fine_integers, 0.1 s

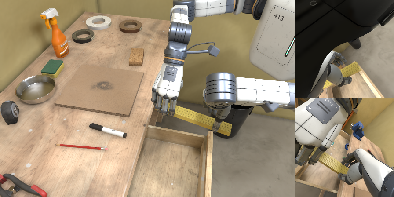R 554 -2 279, -2 2 -100, 78 63 0, 28, tips 16 19 125, 22 62 126, 4 62 125, -12 61 122, -27 57 109. L 466 105 279, 0 5 -100, 80 60 3, 50, tips 15 -14 124, 21 -79 125, 4 -79 126, -12 -80 122, -28 -81 109. Camera 857 351 779, -37 -60 -71, -85 52 0
55436,-178,27949,-13404,-28124,-127,2800,1607,1906,12463,2195,6242,12596,412,6171,12550,-1233,6068,12207,-2720,5710,10944,46569,10545,27864,-13916,-27946,-667,4988,1482,-1403,12446,2125,-7899,12549,353,-7882,12551,-1238,-7976,12190,-2760,-8118,10913

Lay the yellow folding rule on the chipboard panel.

55505,-809,27949,-13734,-27868,-146,1324,1724,5199,11493,2049,4455,11948,486,5242,12226,-1181,5522,12028,-2708,5708,10945,46569,10542,28464,-13913,-27944,-669,6787,1482,-203,12446,2125,-9099,12549,353,-9182,12551,-1238,-9176,12190,-2760,-9118,10813
